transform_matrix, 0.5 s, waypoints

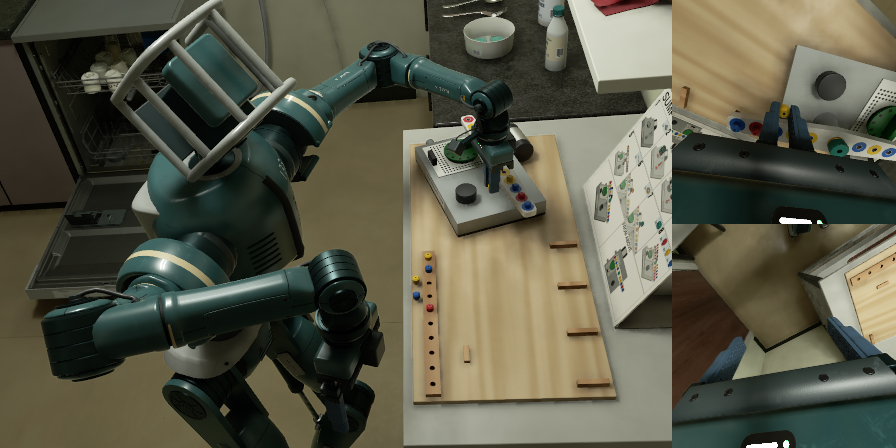R 382 -292 338, 0 0 -100, 0 100 0, 110. L 404 401 141, 0 0 -100, -58 81 0, 13. Base. Camera 709 -885 1236, -35 66 -66, 92 36 -13
right matrix: -1.000 0.000 0.000 0.382 0.000 1.000 0.001 -0.292 0.000 0.001 -1.000 0.338; gripper: 0.110
left matrix: -0.814 -0.581 -0.003 0.404 -0.581 0.814 -0.005 0.401 0.005 -0.002 -1.000 0.141; gripper: 0.013
base: 0.000 0.000 0.000

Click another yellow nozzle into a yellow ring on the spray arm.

right matrix: -1.000 0.000 0.000 0.382 0.000 1.000 0.000 -0.292 0.000 0.000 -1.000 0.338
left matrix: -0.814 -0.581 -0.001 0.413 -0.581 0.814 0.001 0.479 0.001 0.001 -1.000 0.143; gripper: 0.000
